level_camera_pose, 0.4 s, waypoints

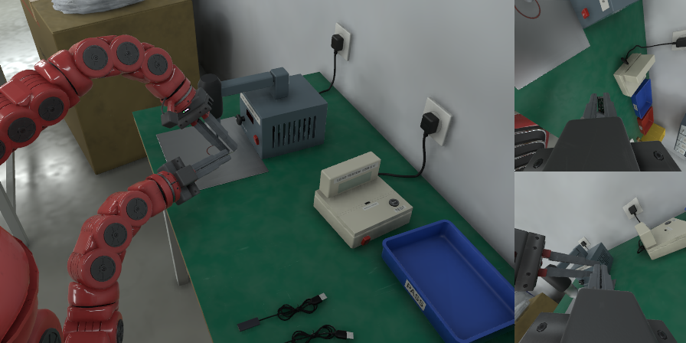R -77 635 772, 69 8 72, 50 67 -56, 1. L -68 638 809, 60 80 -7, 80 -60 -1, 11. Camera 796, -1 66 75, 100 1 0
R481659443569508572550567444001 L483659452560580493580440499011

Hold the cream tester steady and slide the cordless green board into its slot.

R481659443569508572550566444000 L482658452560580493580440499028
